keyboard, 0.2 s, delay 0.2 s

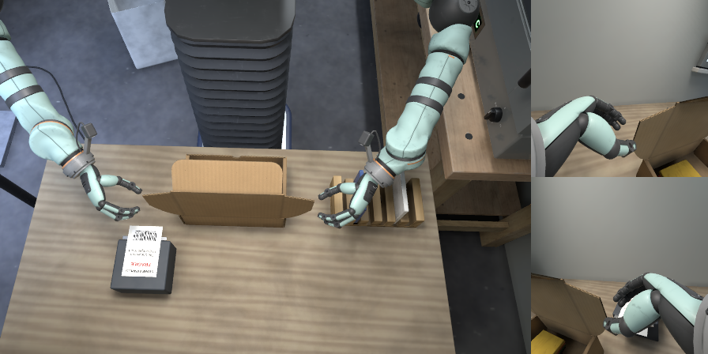R -267 799 282, 82 57 -2, -3 1 -100, 28, tips 12 19 104, 17 59 106, 4 60 106. L 128 798 270, -82 57 2, 3 0 100, 28, tips 13 -19 105, 18 -60 106, 3 -60 105. Camera 977, 1 92 39, 100 -1 0

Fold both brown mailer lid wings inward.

R> d15 s1 x15 thumb 0 4 0 index 0 -4 0 middle 0 -4 0 L> a15 f1 w1 x16 thumb 0 -3 0 index 0 4 0 middle 0 3 0
